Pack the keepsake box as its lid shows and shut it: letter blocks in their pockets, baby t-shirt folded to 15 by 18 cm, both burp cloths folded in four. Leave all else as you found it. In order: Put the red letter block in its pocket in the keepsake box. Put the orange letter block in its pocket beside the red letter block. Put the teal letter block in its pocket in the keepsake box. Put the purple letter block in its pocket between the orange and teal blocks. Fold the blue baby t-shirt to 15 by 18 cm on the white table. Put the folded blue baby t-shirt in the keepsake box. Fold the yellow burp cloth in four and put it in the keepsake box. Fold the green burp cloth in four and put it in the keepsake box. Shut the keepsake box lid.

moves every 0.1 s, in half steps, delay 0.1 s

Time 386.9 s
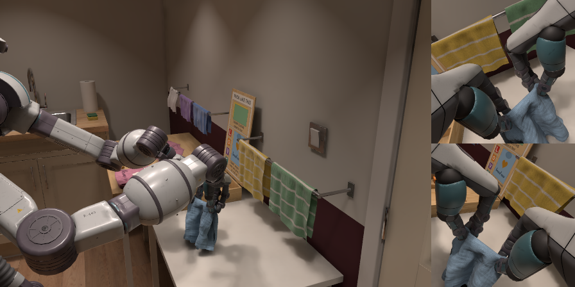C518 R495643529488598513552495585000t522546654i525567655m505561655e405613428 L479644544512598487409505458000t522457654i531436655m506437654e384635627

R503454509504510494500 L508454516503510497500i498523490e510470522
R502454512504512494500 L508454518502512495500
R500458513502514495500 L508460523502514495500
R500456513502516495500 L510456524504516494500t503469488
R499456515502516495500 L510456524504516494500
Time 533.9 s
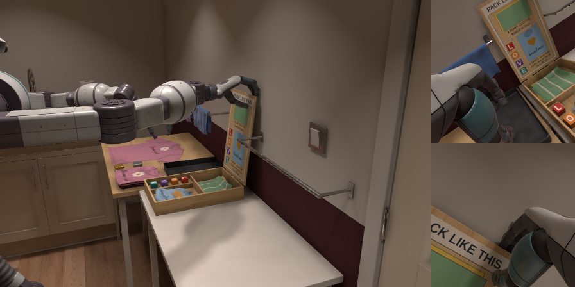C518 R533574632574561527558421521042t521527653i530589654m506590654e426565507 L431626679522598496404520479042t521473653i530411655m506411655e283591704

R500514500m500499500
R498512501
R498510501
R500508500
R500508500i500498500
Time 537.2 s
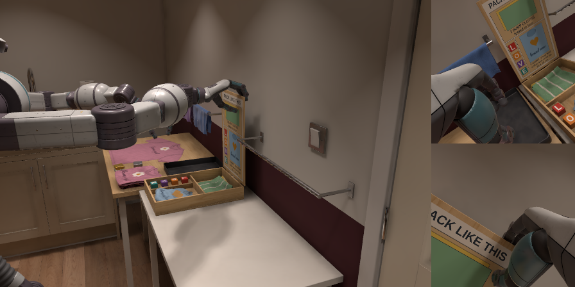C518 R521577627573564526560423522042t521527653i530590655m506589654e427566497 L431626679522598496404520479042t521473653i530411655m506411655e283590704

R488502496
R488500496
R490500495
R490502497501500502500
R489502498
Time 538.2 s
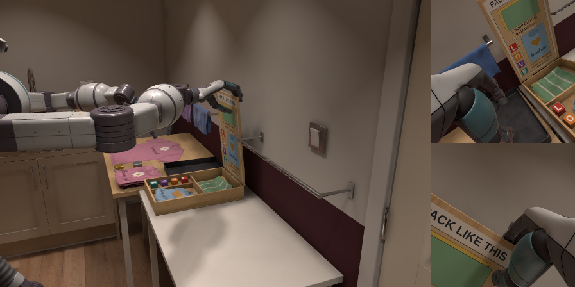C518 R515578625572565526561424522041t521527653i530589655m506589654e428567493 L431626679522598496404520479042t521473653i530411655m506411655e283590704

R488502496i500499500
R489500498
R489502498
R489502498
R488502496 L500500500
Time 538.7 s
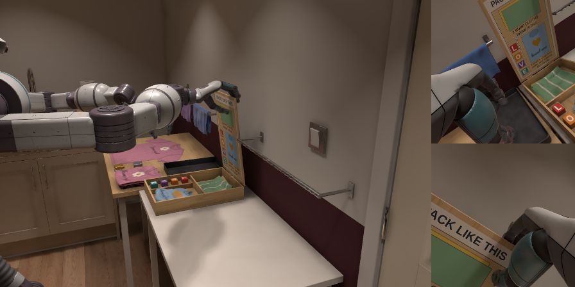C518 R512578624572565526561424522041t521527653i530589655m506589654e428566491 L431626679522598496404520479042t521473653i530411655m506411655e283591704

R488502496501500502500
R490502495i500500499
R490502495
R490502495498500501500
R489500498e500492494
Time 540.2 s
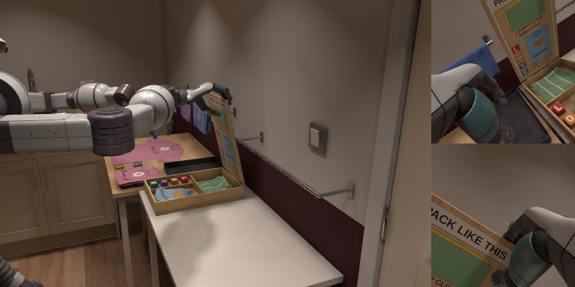C518 R504580621570566525562425523042t521527653i530590655m506589654e428567486 L431626679522598496404520479042t521473653i530411655m506411655e283591704

R488502496
R490502495e500496494
R490502497e500494494
R490502497
R490504497i500500501
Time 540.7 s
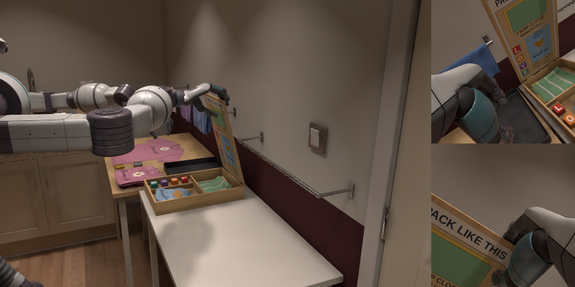C518 R501580620570566525562425523041t521527653i530588654m506589654e428566484 L431626679522598496404520479042t521473653i530411655m506411655e283591704

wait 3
Ri500499499
hold
R501502502i500500499
R499502503
hold
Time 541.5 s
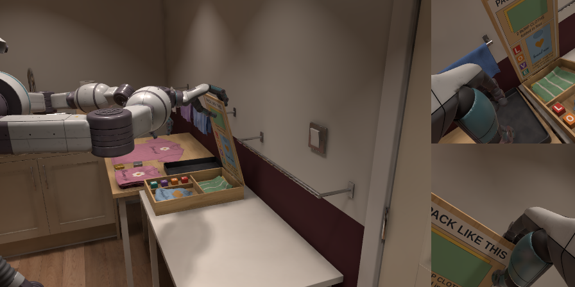C518 R500581620570566525562425523041t521527653i530589654m506589654e428567484 L431626679522598496404520479042t521473653i530411655m506411655e283591704

hold
Rt500501500i500502500
R493500498t500504500m500496500
R485502494t500508500m500493500
R475504490t500510500i500501501m500494500
R468504488t500502499i500499500m500500499e499498485
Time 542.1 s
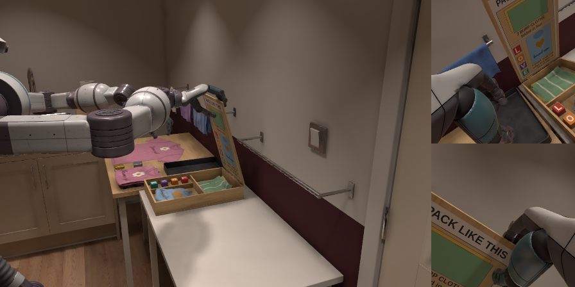C518 R498581619570566525562425523037t521531653i530591654m506586655e428567483 L431626679522598496404520479042t521473653i530411655m506411655e283591704

R466504488t501507497i500494499m500499498e499496485
R466504488t502515495i500487498m500496498
R466512488t503522493i500484497m500492498
R469510490
R469514490t501512496i500490497m500492498e500504487
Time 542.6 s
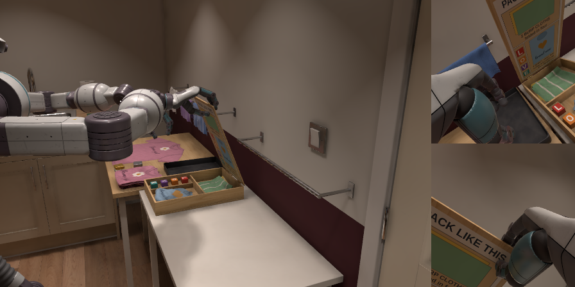C518 R490583616570566526562425523011t523549649i530580653m506581653e428568479 L431626679522598496404520479042t521473653i530411655m506411655e283590704

R469516490t500507498i499492498m500494499e500504487
R468516488t500507498i499491498m500494499e500506487
R471516489t500509498i500491498m500494499e499508490
R471518489t501510497i500490497m500494499e499510490
R473518490t501509498i500491498e499512492
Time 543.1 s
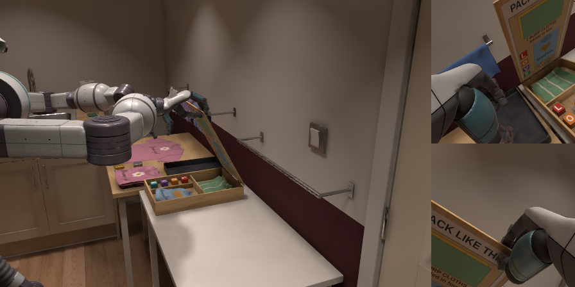C518 R481586613570566526562425523000t523555648i529575652m506576653e428570476 L431626679522598496404520479042t521473653i530411655m506411655e283591704

R473522490500500500500t500506498i500492498e499514492
R473522490501500497500t500502500i500495499m501495499e499514492
R473522490t499499500i500498499m501497499e499514492
R473524490t499496502i500500499m500498500e499516496
R476524491501500497500t499495502i500502500m500499500e498516494
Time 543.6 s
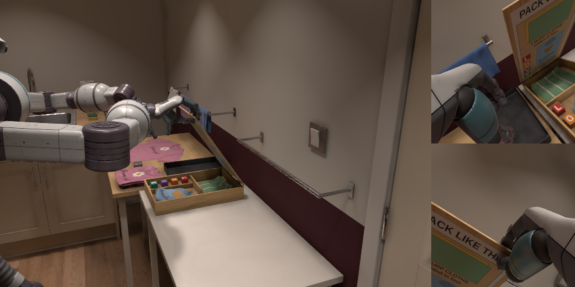C518 R474591610571565526561424522001t523554649i530575653m506575654e428573474 L431626678522598496404520479042t521473653i530411655m506411655e283591704

R473524490t499496502i500502501e498516494
R473522490501500497500t499496501e498516494
R473520490t500496501i500501501e498514494
R473524490501502497500t499491502i500499501m500502501e497518499
R474526492501502496500e497518499
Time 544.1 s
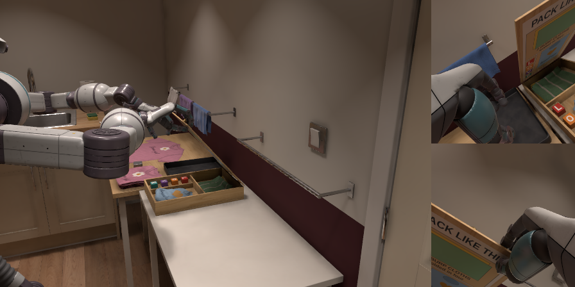C518 R467597608573563527559423522008t522547652i530577654m506575654e427577472 L431626679522598496404520479042t521473653i530411655m506411655e283591704

R484516497t500495501m500502501
hold
R500502500
R497502499500500500500
R493506498
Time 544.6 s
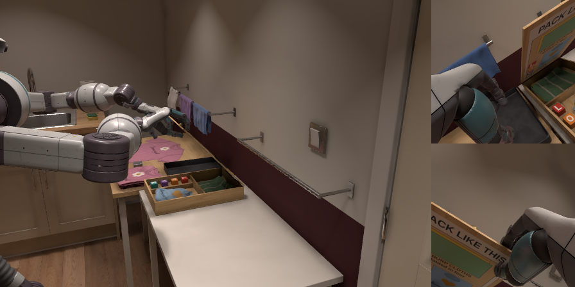C518 R463600607574562527558421521016t521540653i530576655m506577655e427580472 L431626679522598496404520479042t521473653i530411655m506411655e283590704

R486512496501500497500
R480520492m500499500
R476526491501500496500
R476526491501500496500e497514499
R474526492501500497500e497514499
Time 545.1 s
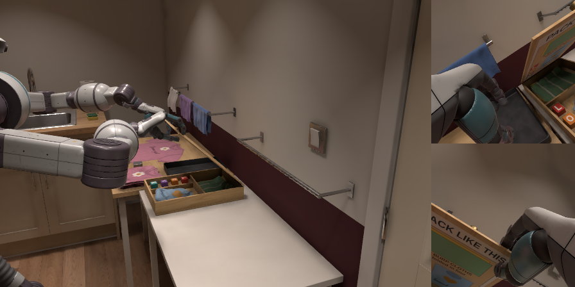C518 R459605605576560527556420520016t521540653i530576655m506576655e426583471 L431626679522598496404520479042t521473653i530411655m506411655e283590704

R474526492501500497500e497516499
R474530492501500497500e497522499 L500500500
R476528491501500496500e496520499
R478530491501500496500e496520499
R480530492501500497500e496520499
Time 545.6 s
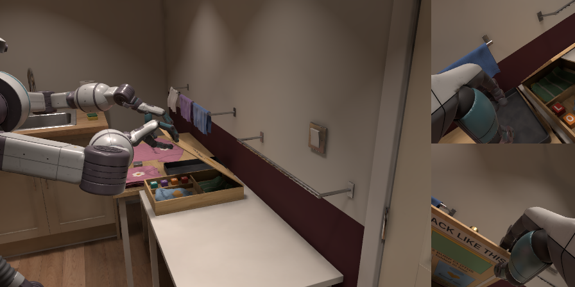C518 R452612603577557528553418520015t521540653i530576655m506576655e426588471 L431626679522598496404520479042t521473653i530411655m506411655e283590704

R480534492501500497500e496524501
R481530494e496522501
R481532494501500497500e494522502
R481532494501500497500e494522502
R483534493501500496500e494522502
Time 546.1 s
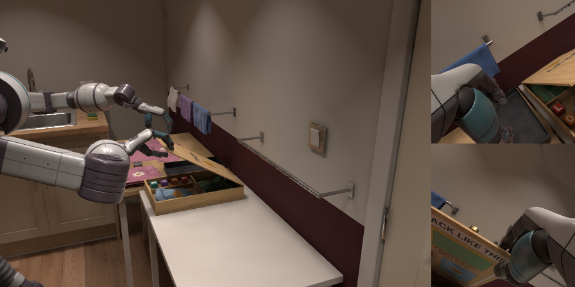C518 R448619601579555529551416519015t521540653i530576655m506576655e425594471 L431626679522598496404520479042t521473653i530411655m506411655e283590704

R483536493501500496500e494524502
R483534495e492522503
R483534495501500497500e493524505
R485534494503500497500e493522505
R485538494501500497500
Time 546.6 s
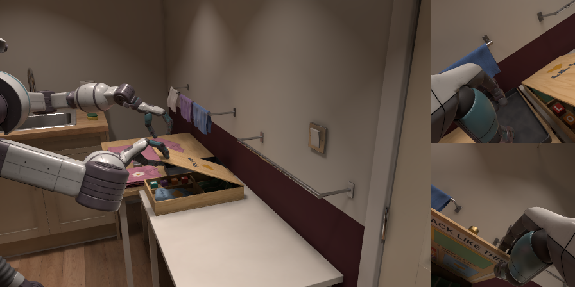C518 R443629600581551530548414518015t521540653i530576655m506576655e423600471 L431626679522598496404520479042t521473653i530411655m506411655e283590704

R486534496501500496500
R485536494501500496500
R488536496502500495500e494522506
R490536495e494518506
R490534495501500497500e492520507
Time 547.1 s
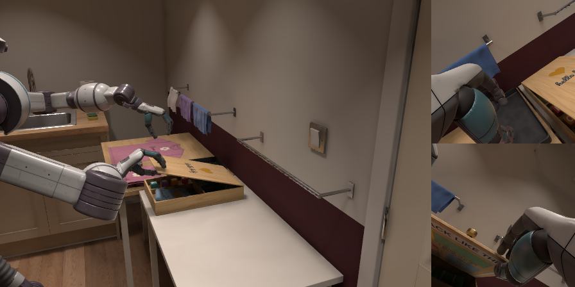C518 R439638598582548530545412516016t521540653i530576655m506576655e421606472 L431626679522598496404520479042t521473653i530411655m506411655e283590704

R490530497501500496500e493518505
R490528497e493518505
R495518498e495512504
R497512497e496508501
R497506499e499504503
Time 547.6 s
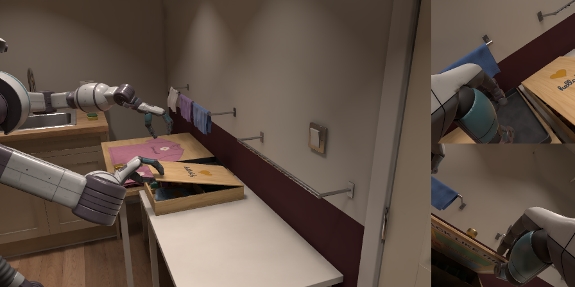C518 R437645598583546531543411516016t521540653i530576655m506576655e419611473 L431626679522598496404520479042t521473653i530411655m506411655e283590704

hold
hold
hold
hold
L501500485501502502500
L502500470502504506500
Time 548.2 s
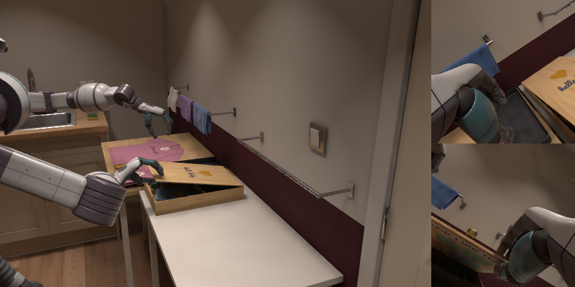C518 R437645597583546531543411516016t521540653i530576655m506576655e419611473 L431626678522598496404520479042t521473653i530411655m506411655e283590704

L503498465502504506500
L502498470501504504500
L501500472499504504500
L500498477501502504500e518404509
L500498477501502504500e526358508
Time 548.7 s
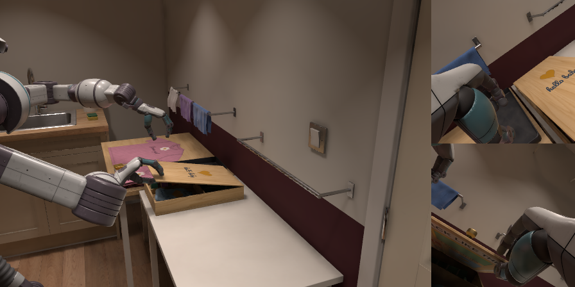C518 R437645597583546531543411516016t522540653i530576655m506576655e419611473 L431626670517599497403516483042t521473653i530411655m506411655e287578706

L501498460502506506500e543336496
L504500439501508510500e561352487
L507500428502510512500
L507500428502510512500
L505500428502508512500
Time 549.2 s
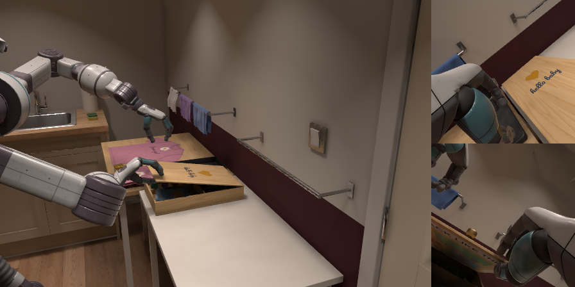C518 R437645597583546531543411516016t522540653i530576655m506576655e419611473 L431626659510599499401510488042t521473653i530411655m506411655e300542704

L503502429502508512500
R500500500 L503504429501508510500
L505506430501508510500
L506514432499506509500
L507518434498504507500
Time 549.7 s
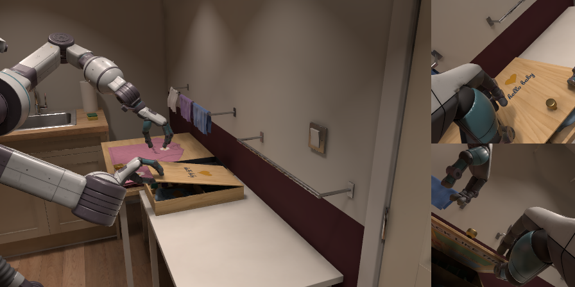C518 R437645597583546531543411516016t522540653i530576655m506576655e419611473 L432627638499600501400499496042t521473653i530411655m506411655e318524697

L507522434498504505500
L509522435497502503500
L507522440497502503500
L506520449497502503500
L503514461497502503500
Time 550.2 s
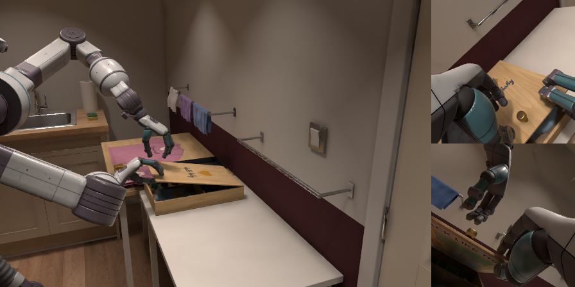C518 R437645597583546531543411516016t522540653i530576655m506576655e419611473 L434633622495600499400495498042t521473653i530411655m506411655e335519690

L503510472499502503500
L503506484
hold
L500500500
hold
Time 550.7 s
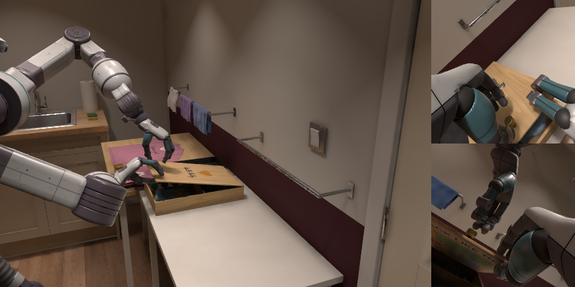C518 R437645597583546531543411516016t522540653i530576655m506576655e419611473 L434635616493600499400493499042t521473653i530411655m506411655e342518687

hold
hold
Lt500496500i500503500m500503500
L500504500t500497500m500502500
L498508501t500490498i500506499m500503499
L498512501t500498500i500502500m500502500
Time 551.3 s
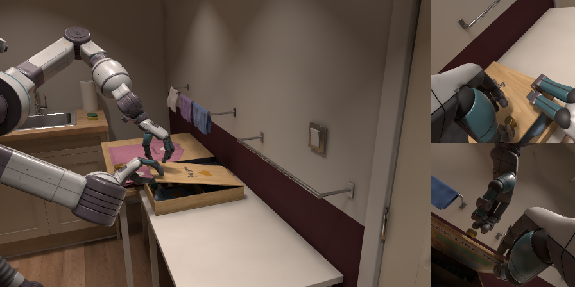C518 R437645597583546531543411516016t522540653i530576655m506576655e419611473 L434635617493600498400493499037t522471653i530413655m506413655e341518687

L499512498t500497500i500503500m500502500
L499512498t501491498i500507498m500504499
L497512499t500500501i500501500m500502500
Rt499501500 L498512501t500502500
L498512501t499505501
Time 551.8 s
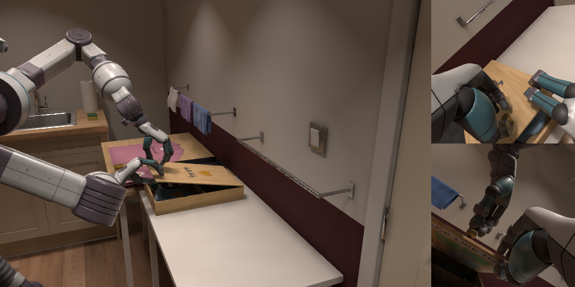C518 R437645597583546531543411516016t522540653i530576655m506576655e419611473 L434639616493600498400493499025t522464653i530419654m506417654e343520687

L500510500
L499512498
L497512499
L497512499
Rt500500499 L498508501
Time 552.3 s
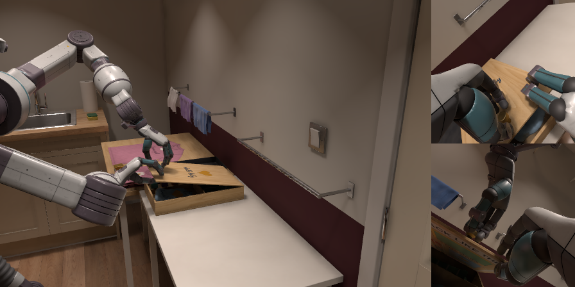C518 R437645597583546531543411516016t521540653i530576655m506576655e419611473 L434642616493600498400493499030t521467653i530417655m506416655e344522688

L500506500
hold
Rt501501500
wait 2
Lt500498500i500502500m500502500
Lt500495500i500505500m500505500
Lt500495500i500505500m500505500
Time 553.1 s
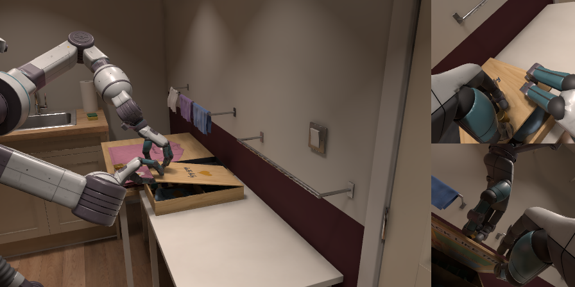C518 R437645597583546531543411516016t521540653i530576655m506576655e419611473 L433643616493600498400493499029t521467653i530418655m506417655e344523688

Lt500495500i500505500m500505500
Lt500496500i500505500m500505500
Lt500496500i500505500m500505500
Lt500501500i500506500m500505500
Li500500499m500502500
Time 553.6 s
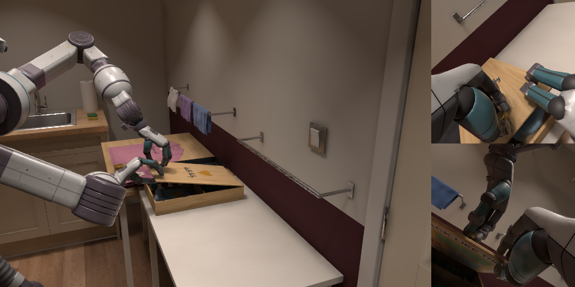C518 R437645597583546531543411516016t521540653i530576655m506576655e419611473 L433643616493600498400493499015t522460653i530425655m506425655e344523688

Lt500495499i500504499m500501499
Lt501489498i500506498m500502499
L498500501t501489497i500508498m500503498
Lt500492498i499506498
Rt500501500 Lt500492498i499507498m500504499
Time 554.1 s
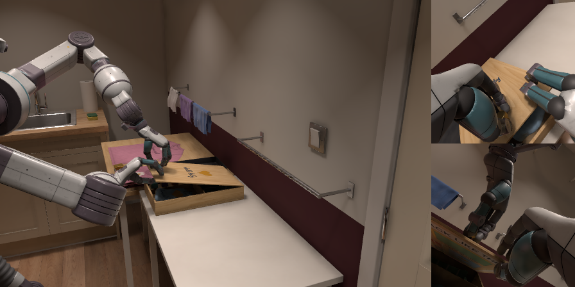C518 R437645597583546531543411516016t522539653i530576655m506576655e419611473 L433643616493600498400493499012t522459653i530426655m506426654e344523688

hold
Lt500491498
hold
Li500508497
R499500498t500499500i500502500m500502499 Lt501489497m501504498
R497498486t500495500i500506500m500506499 Lt501488497i500509497
R495496472t500490501i500509500m500509500
R493496456t500489500i500510500m500511500e498492463
R494494447t500489500i500511500m500511500e499488454
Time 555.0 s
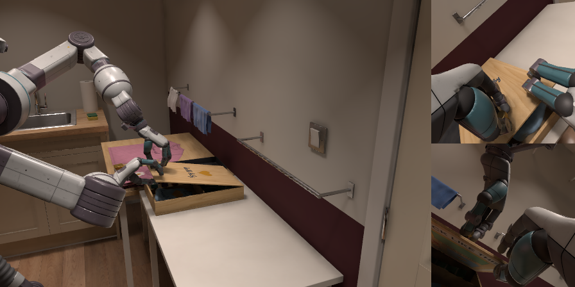C518 R437645595583546531543411516026t521535653i530582654m506581654e419611470 L433643616493600498400493499012t522459653i531427655m506427654e344523688

R499492441t500492499i500508500m500508500e497486448
R501494442t500495500i500505500e496484446
R506490443m500502500e495478444
R509486446499502504500e495476443
R515480446498502507500e494468441
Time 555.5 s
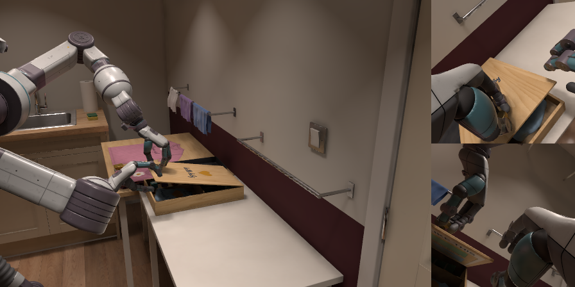C518 R436643581583546531543411516049t521523653i530593655m506593654e418606456 L433643616493600498400493499012t522459654i531427655m506427655e344523688

R518478449497500510500e493462437
R518476449495500510500e492460435
R518476449496500512500e489460438
R518476449496500512500e487458437
R519474451497500510500e485456438
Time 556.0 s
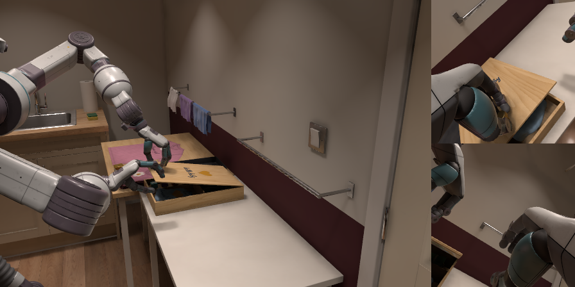C518 R440638567580553529549415518050t521523653i530593655m506593654e416597440 L433643616493600498400493499012t522459654i531427655m506427655e344523688

R519476451497500510500e481458439
R520476449496500512500e479456440
R518476449496500512500e476456438
R520476449495500510500e473458440
R521474450497500510500e471454440
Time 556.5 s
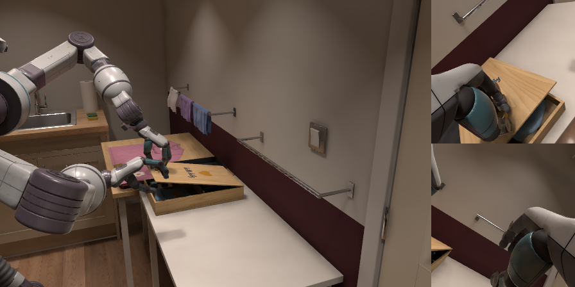C518 R445632552573562527559422521050t521523654i530593655m506593654e411585423 L433643616493600498400493499012t522459654i531427655m506427655e344523688

R519478451498500511500
R517478456497500510500
R513482464496500508500
R510486473498500505500
R509492482499500504500e488480483
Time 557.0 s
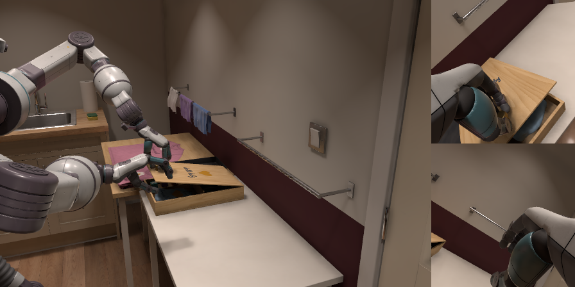C518 R450626540568569525565428524050t521523654i530593655m506593654e403576409 L433643616493600498400493499012t522459654i531427655m506427655e344523688

R505496490e494488494
hold
hold
hold
L500502500
L498504501
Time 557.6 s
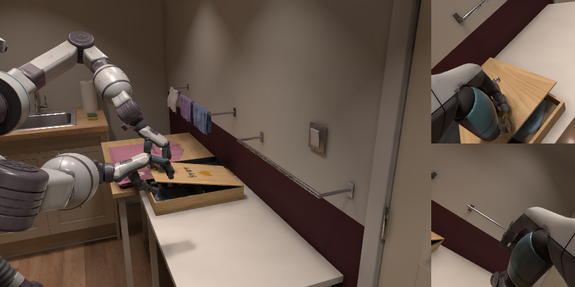C518 R451625538567570525566429524050t521523654i530593655m506593654e401573406 L433643616493600498400493499012t522459654i531427655m506427655e344523688

L497508499501500497500
L497510499
L496512499501500496500
L496510499
L496512499501500496500
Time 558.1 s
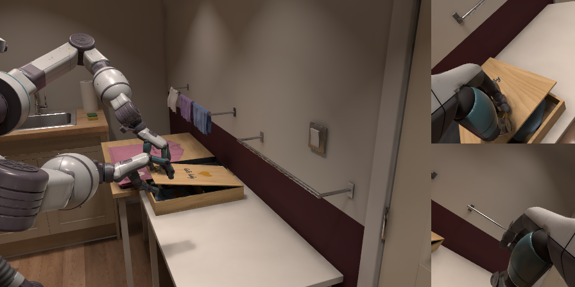C518 R451625538566570525566429524050t521523654i530593655m506593654e401573406 L433645616496600499400496499011t522459654i531427655m506427654e344526689

L497512499
L497512499501500497500
L497510499502500495500
L497510499
L497512499501500497500
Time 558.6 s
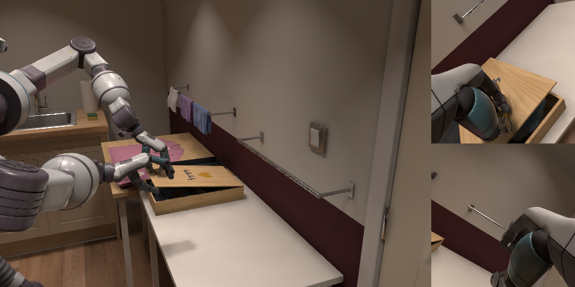C518 R451625538566570525566429524050t521523654i530593655m506593654e401573406 L432648616499600500400499499011t522459654i531427655m506427654e344529690

L497512499501500497500
L497512499501500496500
L497512499501500496500
L497512499501500496500
L497512499
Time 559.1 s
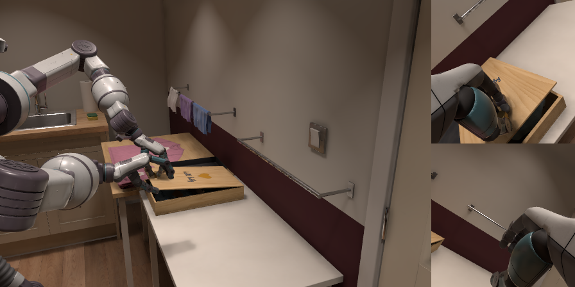C518 R451625538566570525566429524050t521523654i530593655m506593654e401573406 L431651615502600501400502499012t522459654i531427655m506427654e345533691

L497512499501502497500
L497512499503500497500
L497510499502500495500t501487496i499508497m500503499
L497510499501500496500
L497512499501500496500
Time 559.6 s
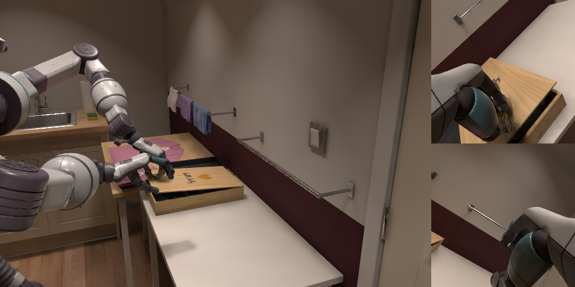C518 R451625538566570525566429524050t521523654i530593655m506593654e401573406 L431654615505600503400505499011t522459654i530427655m506427655e345537692

L497514499
L497512499501500497500
L497512499501500496500
L497512499501500496500
L497512499501500497500
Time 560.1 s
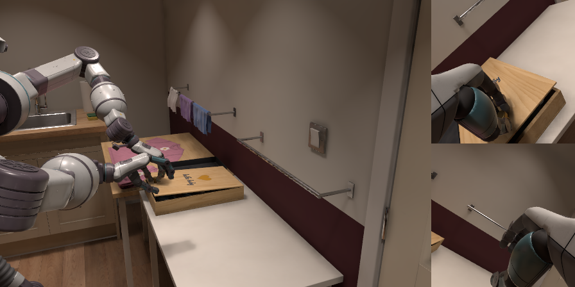C518 R451625538566571525566429524050t521523654i530593655m506593654e401573406 L430657615508600504400508499011t522459653i530427655m506427655e345540693

L499512498501500497500
L499512498501500496500
R500500500 L498512501
L498512501501502497500
L498512501503500497500
